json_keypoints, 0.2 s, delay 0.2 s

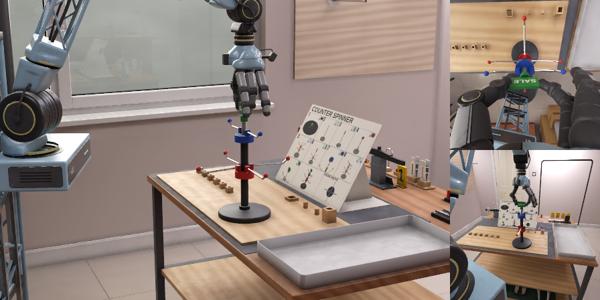R 645 148 347, 0 0 -100, 32 -95 0, 52, tips 0 -39 175, 30 97 176, 0 36 178, -30 95 176. Base. Camera 564 -1870 702, 1 97 -24, 100 -1 -1
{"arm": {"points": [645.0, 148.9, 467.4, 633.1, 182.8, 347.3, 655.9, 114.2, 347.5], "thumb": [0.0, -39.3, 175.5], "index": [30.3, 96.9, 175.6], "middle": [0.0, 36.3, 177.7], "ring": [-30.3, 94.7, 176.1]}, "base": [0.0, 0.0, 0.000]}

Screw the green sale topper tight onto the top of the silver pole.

{"arm": {"points": [645.5, 148.7, 475.6, 633.9, 184.3, 355.5, 656.0, 112.3, 355.7], "thumb": [0.0, -41.2, 175.4], "index": [30.3, 97.5, 175.5], "middle": [0.0, 38.0, 177.6], "ring": [-30.3, 95.2, 176.1]}}
